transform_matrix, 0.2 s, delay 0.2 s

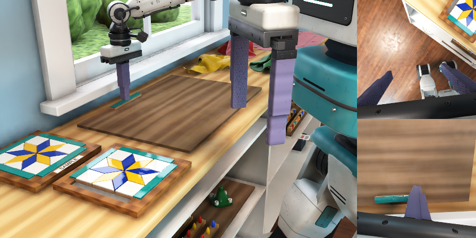R 474 -526 57, 0 0 -100, 80 60 0, 0. L 340 180 252, 0 0 -100, 0 -100 0, 128. Base. Camera 571 701 485, -20 -90 -39, -97 22 -2
right matrix: -0.597 0.802 -0.001 0.474 0.802 0.597 0.004 -0.526 0.004 0.002 -1.000 0.057; gripper: 0.000
left matrix: 1.000 0.000 0.000 0.340 0.000 -1.000 -0.001 0.180 0.000 0.001 -1.000 0.252; gripper: 0.128
base: 0.000 0.000 0.000

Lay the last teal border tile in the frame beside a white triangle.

right matrix: -0.740 0.673 -0.002 0.467 0.673 0.740 -0.001 -0.584 0.001 -0.002 -1.000 0.045
left matrix: 1.000 0.000 0.000 0.340 0.000 -1.000 0.000 0.180 0.000 0.000 -1.000 0.252
